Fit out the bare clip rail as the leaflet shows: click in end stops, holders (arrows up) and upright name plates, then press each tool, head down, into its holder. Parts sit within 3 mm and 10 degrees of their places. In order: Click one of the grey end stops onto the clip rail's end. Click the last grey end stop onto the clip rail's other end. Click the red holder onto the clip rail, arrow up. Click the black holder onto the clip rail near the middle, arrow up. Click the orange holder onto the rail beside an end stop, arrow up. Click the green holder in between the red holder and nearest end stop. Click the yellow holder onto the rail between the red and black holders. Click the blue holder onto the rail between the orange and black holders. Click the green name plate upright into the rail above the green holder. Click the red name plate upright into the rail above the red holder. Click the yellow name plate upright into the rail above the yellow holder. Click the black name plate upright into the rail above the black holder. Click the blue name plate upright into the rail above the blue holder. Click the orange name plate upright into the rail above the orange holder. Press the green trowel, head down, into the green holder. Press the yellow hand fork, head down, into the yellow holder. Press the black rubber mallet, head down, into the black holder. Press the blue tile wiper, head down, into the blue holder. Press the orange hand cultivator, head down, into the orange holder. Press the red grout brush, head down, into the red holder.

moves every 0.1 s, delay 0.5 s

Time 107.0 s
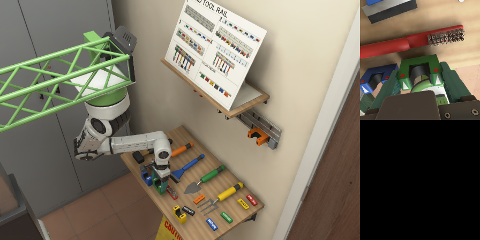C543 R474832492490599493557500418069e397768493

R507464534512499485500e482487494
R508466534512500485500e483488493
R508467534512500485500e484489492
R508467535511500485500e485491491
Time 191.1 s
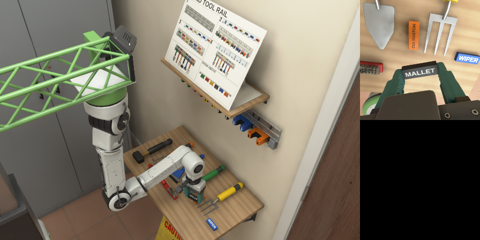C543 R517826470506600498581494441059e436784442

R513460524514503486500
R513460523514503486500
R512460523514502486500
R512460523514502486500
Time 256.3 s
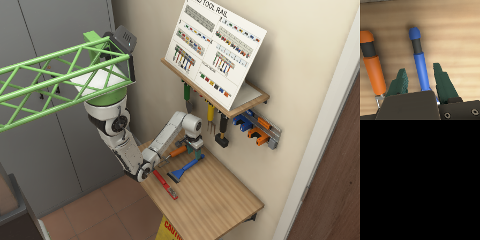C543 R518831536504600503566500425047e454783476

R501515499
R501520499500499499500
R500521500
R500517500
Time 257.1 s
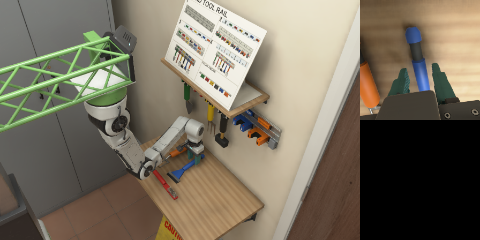C543 R518842536500600500567500426039e457782478

hold
hold
R500499500500500500462
hold
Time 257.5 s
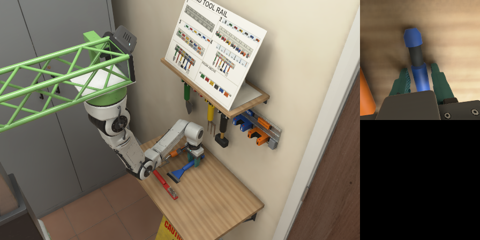C543 R518846536500600500567499426039e456782478

hold
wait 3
R500495500
R500485500
R496472494
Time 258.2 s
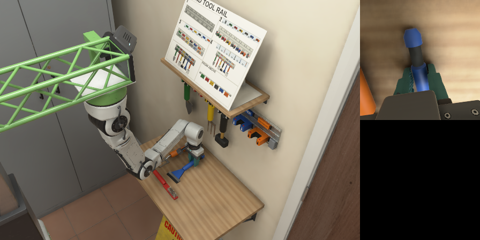C543 R518845536501600500567499426024e457782478

R490461485501500500500
R490457479503501496500
R496458477507502490500
R501461478510502487500
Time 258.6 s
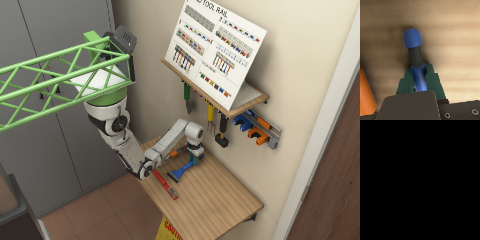C543 R518843536501600500567499426023e456782478

R505463479511501485500
R508465481511501485500
R510466482511502485500
R512467482511502485500
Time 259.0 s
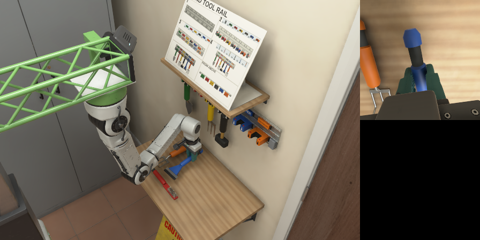C543 R515828530505600504566499425023e452784473

R513468483511501485500
R513468484512501484500
R514468484512501485500
R514468484512501485500
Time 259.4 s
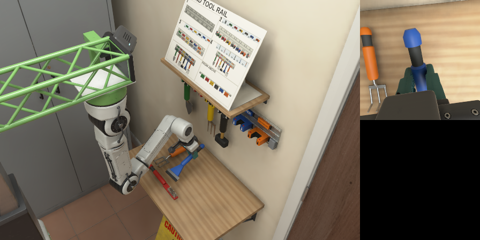C543 R517813521527595519564497423023e441786462

R515469485512501485500
R516469485512502485500
R517468485512501485500
R518468485512501485500
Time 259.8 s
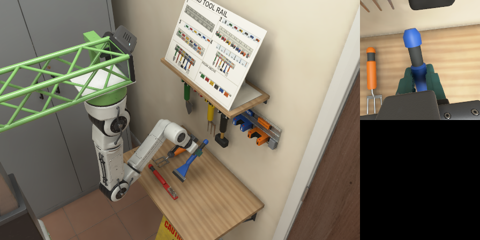C543 R523799514547582533562495422023e432785454

R519468486512501485500
R520468486513501485500
R522467487513501485500
R524468488512501485500
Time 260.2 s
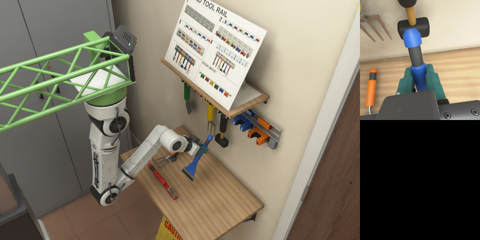C543 R530784507566561545559496420023e422783446

R527468490512500485500
R530470494512500485500
R534472501512500485500
R532480507510500488500
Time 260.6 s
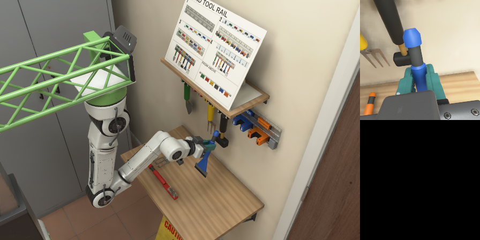C543 R537773502576539552558497418023e420782444

R525489510507500493500
R515496509503500497500
hold
R501500501
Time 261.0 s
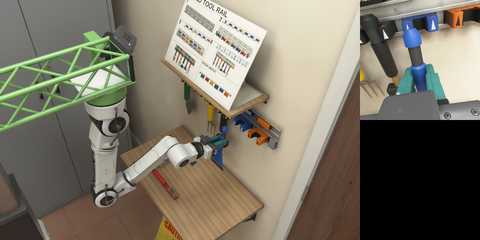C543 R549760498582512556557498418023e423783445

R500500500
hold
R501499501
R506500505
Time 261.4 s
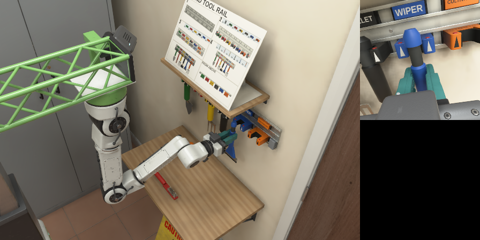C543 R558755501582500557557500418023e432785450

R511500510500500501500
R514499513
R514499512
R512500509
R509499506
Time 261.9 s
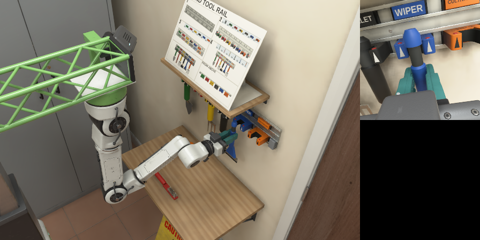C543 R559756502582500557557500418023e432785451

R507500505
R506500504
R504500503
hold
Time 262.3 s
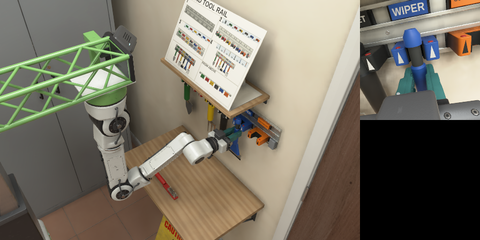C543 R564756506582500557557500418023e438786455

R502500502
R501500501
hold
R501500501
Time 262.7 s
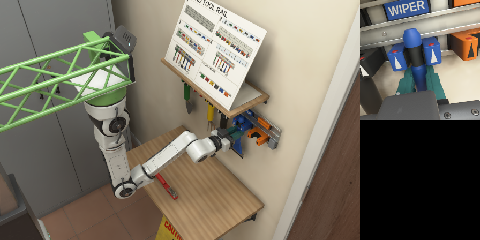C543 R567756508582501557557500418023e441786457

hold
hold
R500500500
hold
hold
hold
R500500500500500500522
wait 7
R496500497
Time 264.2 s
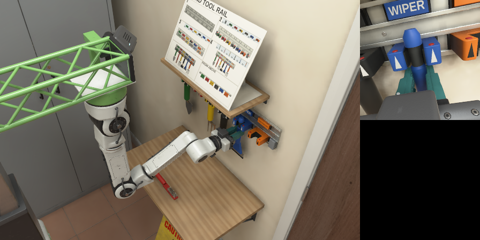C543 R567756508582501557557500418028e441786457

R487500491
R476503488499500502500
R463513494495500507500
R457523504491500512500
